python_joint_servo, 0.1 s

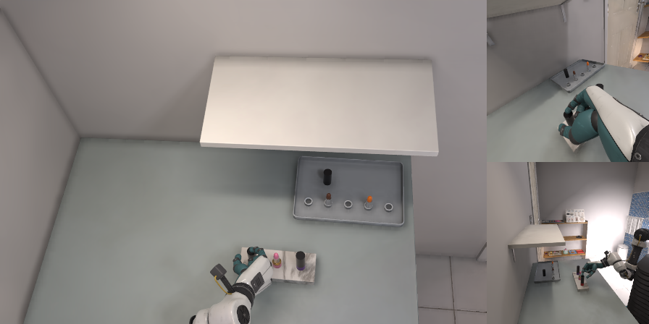R joints 15 4 123 -35 -82 98, 504 -346 114, 78 0 -63, 1 -100 1, 12, tips 15 28 124, 15 68 126, 6 43 74, -10 40 66, -21 39 60. Torso joints 240. Base. Camera -42 -217 1438, 51 -15 -85, -43 -90 -10
arm.servo_j([0.255, 0.062, 2.149, -0.605, -1.432, 1.703])
arm.gripper.move(0.012)
arm.move_thumb(0.015, 0.028, 0.124)
arm.move_index(0.015, 0.068, 0.126)
arm.move_middle(0.006, 0.043, 0.074)
arm.move_ring(-0.010, 0.040, 0.066)
arm.move_little(-0.021, 0.039, 0.060)
torso.move(0.240)
base.move(0.000, 0.000, 0.000)

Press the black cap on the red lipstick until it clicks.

arm.servo_j([0.277, 0.070, 2.184, -0.590, -1.499, 1.670])
arm.gripper.move(0.022)
arm.move_thumb(0.015, 0.028, 0.125)
arm.move_index(0.007, 0.087, 0.126)
arm.move_little(-0.021, 0.039, 0.059)
base.move(0.000, 0.000, -0.001)
